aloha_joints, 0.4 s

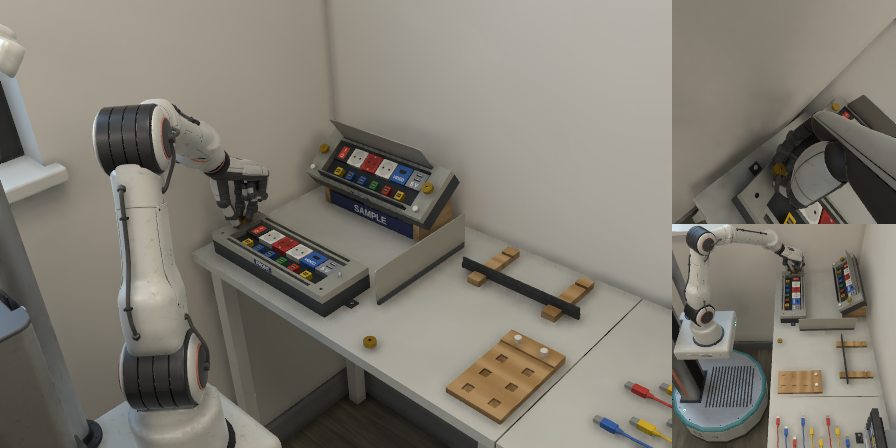R joints -46 13 108 -43 33 45, 522 423 75, 2 1 -100, 94 33 2, 13, tips 19 47 175, 35 82 178, 8 81 177, -14 61 79, -31 60 72. Torso joints 385. Base. Camera -303 -835 929, 57 64 -52, 71 -70 -8
[-0.806, 0.226, 1.885, -0.758, 0.572, 0.786, 0.09, 0.019, 0.047, 0.175, 0.035, 0.082, 0.178, 0.008, 0.081, 0.177, -0.014, 0.061, 0.079, -0.031, 0.060, 0.072, 0.385, 0.000, 0.000, 0.000]

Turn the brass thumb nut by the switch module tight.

[-0.781, 0.219, 1.898, -0.637, 0.504, 0.618, 0.00, 0.018, 0.047, 0.175, 0.035, 0.083, 0.178, 0.007, 0.081, 0.177, -0.014, 0.061, 0.079, -0.030, 0.059, 0.072, 0.385, 0.000, 0.000, 0.000]
